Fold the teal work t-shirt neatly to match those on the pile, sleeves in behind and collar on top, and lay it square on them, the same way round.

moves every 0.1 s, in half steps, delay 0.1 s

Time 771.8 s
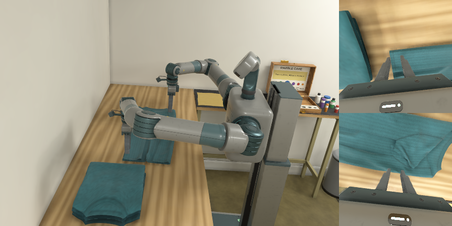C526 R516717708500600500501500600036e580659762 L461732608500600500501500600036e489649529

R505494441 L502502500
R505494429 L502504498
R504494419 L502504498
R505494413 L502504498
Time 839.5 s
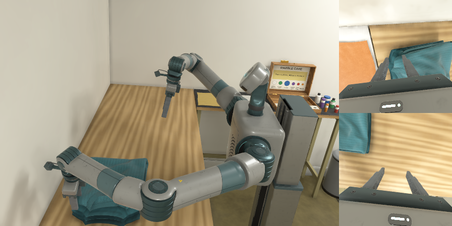C526 R506682626483599501505500600080e547636703 L424721497494595530500470595049e503661436

L512424499493500506500
L515418501491500506500
L517414504492500508500
L523410509492500508500
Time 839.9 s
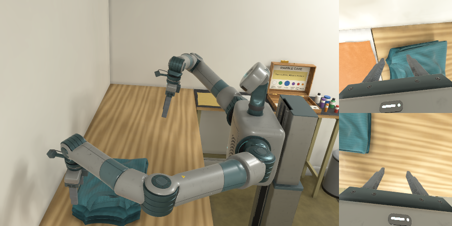C526 R506682626483599501505500600080e547636703 L425709497491596526501474596080e504656435

L526410515490500508500e507446505
L531410522490502508500e506444509
L537410529490502508500
L543412535490502508500
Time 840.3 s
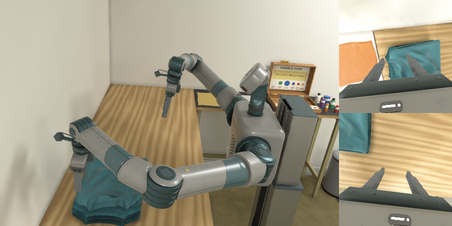C526 R506682626483599501505500600080e547636703 L429696499486597521502479598080e506647435

L548414542490500508500
L552420550490500508500
L556424557490500508500
L559430563490502508500
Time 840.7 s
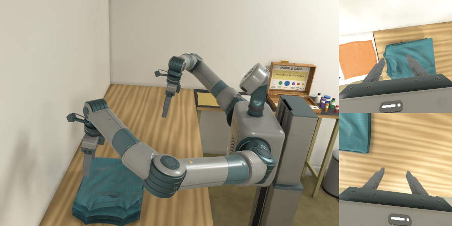C526 R506682626483599501505500600080e547636702 L436683506482597516503485599080e507639436

L562438568490502508500
L565444571490502508500
L568450575490500508500e496446544
L568456577490500508500
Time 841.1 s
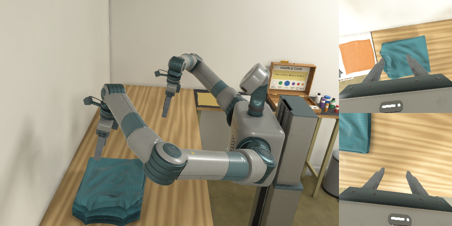C526 R506682626483599501505500600080e547636702 L445673517477597510505491599080e507631441

L569462579492500508500
L567468579491500506500
L564474576493500506500
L561478570493500506500
